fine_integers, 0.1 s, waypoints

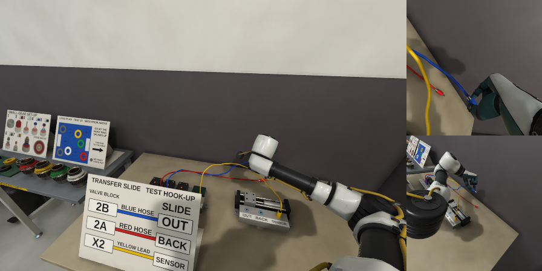R 398 -618 202, -20 -46 -87, 78 -61 14, 2, tips 15 35 124, 15 60 126, 7 45 62, -10 43 56, -22 42 51. Base. Head -31 28. Camera 77 -54 654, 74 -46 -49, -52 -85 1
39783,-61806,20219,24841,11615,-5476,229,1540,3540,12434,1546,6004,12578,680,4533,6235,-1010,4339,5554,-2200,4207,5078,0,0,0,-5496,4905

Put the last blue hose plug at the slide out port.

39931,-59583,24735,26390,7520,-2262,24,1660,5272,11821,1855,4283,11972,678,4550,6211,-1041,4283,5571,-2123,4204,5117,-7,4,2,-5549,4910
